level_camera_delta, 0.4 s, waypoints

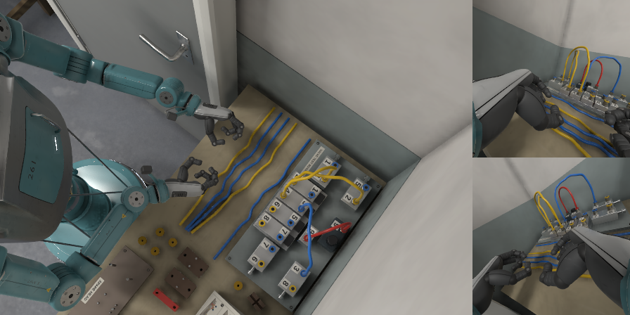R -97 1306 331, 49 32 81, 85 4 -53, 12, tips 17 28 107, 17 66 108, 6 43 74. L -32 1317 394, 37 51 -78, -93 25 -28, 12, tips 18 -28 106, 17 -66 107, 6 -44 74. Base. Camera 1406, -1 97 26, 100 1 0

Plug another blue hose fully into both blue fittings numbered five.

R501501500500500500501t500500500i500500500m500500501 L501501500500500500499t500500500i500500500m500500500 B468513504
